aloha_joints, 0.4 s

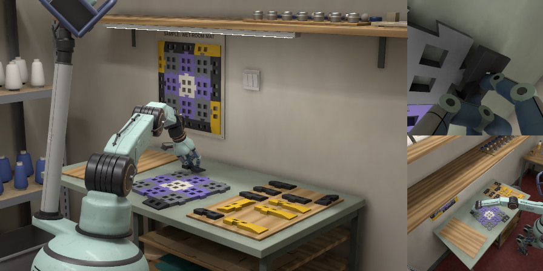R joints -32 62 35 -26 52 50, 683 364 38, 46 -3 -89, 88 -11 46, 22, tips 0 29 103, 13 6 148, -13 6 147. Torso joints 195. Base. Camera -1078 -1336 749, 71 66 -23, 68 -73 0
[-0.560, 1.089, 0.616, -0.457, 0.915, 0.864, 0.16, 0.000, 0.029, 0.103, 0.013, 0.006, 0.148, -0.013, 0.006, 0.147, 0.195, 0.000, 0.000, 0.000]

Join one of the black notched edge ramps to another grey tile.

[-0.561, 1.102, 0.624, -0.464, 0.896, 0.876, 0.05, 0.000, 0.028, 0.102, 0.000, 0.004, 0.142, 0.000, 0.004, 0.141, 0.195, 0.000, 0.000, 0.000]
